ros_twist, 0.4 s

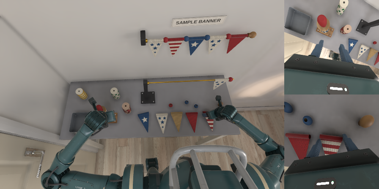R 435 -244 18, 29 9 -95, 29 -96 0, 69. L 364 363 243, 35 7 -94, 19 -98 0, 52. Base. Camera 136 146 990, 42 4 -91, -2 -100 -5

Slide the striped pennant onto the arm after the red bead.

right_twist: {linear: {x: -0.001, y: -0.039, z: 0.133}, angular: {x: -0.01, y: -0.13, z: 0.03}}
right_gripper: {position: 0.065}
left_twist: {linear: {x: 0.000, y: 0.000, z: 0.000}, angular: {x: 0.00, y: 0.00, z: 0.00}}
left_gripper: {position: 0.052}
cmd_vel: {linear: {x: 0.000, y: 0.000}, angular: {z: 0.000}}
